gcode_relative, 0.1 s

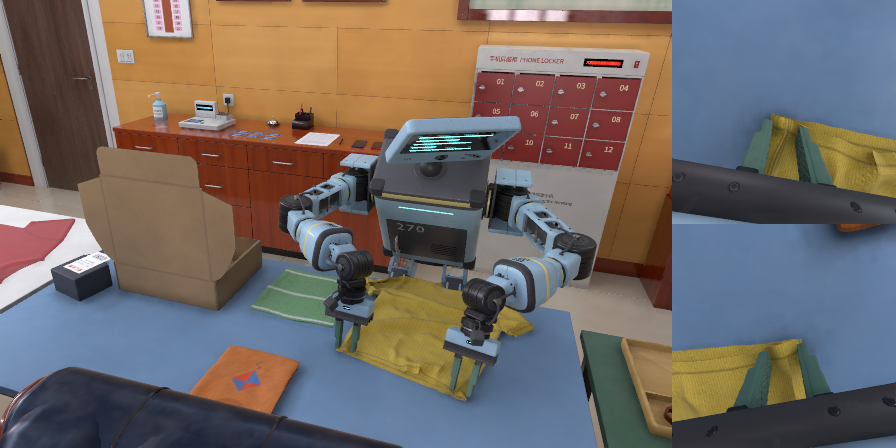R 652 -108 776, 21 -2 -98, -9 -100 0, 30. L 711 178 777, 41 -9 -91, -21 -98 0, 27. Base. Camera 1572 163 1536, -87 -28 -41, -32 95 1

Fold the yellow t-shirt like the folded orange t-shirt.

T1 G91 G1 X0.3 Y0.2 Z0.0 A0.0 B0.0 C0.0 S30.5
T2 G91 G1 X0.2 Y-0.2 Z-0.7 A0.0 B0.0 C0.0 S29.8
